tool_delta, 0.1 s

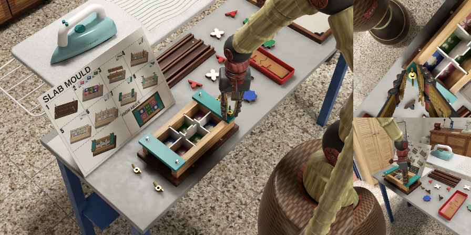R 171 1261 1028, 0 100 0, -100 0 1, 23. Base. Camera 2207, 0 78 62, 100 0 0

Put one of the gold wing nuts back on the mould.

R499501489500500500478 B500500500
